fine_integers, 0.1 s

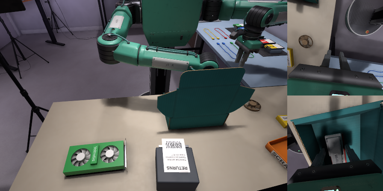R 581 48 42, 0 1 -100, 100 0 0, 64. L 416 297 149, 0 0 -100, -100 -1 0, 26. Base. Camera 1067 -213 556, -74 4 -67, 7 100 -3
58116,4843,4235,-22195,-22167,-77,6368,41638,29671,14858,-22261,22125,-41,2610,0,0,0

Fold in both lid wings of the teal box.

58141,4859,4988,-22191,-22161,-77,6368,42230,29280,15202,-22256,22118,-34,2610,-5,-15,-1
